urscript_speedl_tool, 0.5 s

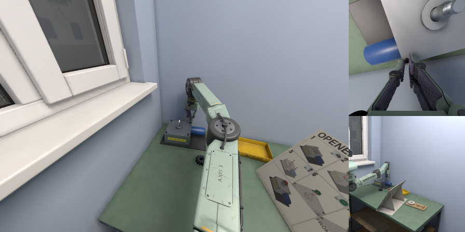R 110 431 669, 1 100 6, -88 -2 48, 8. Base. Camera 535, 0 51 86, 100 0 0

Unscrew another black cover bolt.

speedl(in_tool([0.001, 0.007, -0.002, 0.01, 0.01, -0.90]), a=5)
rq_move(220)
set_base([0.000, 0.000, 0.000])
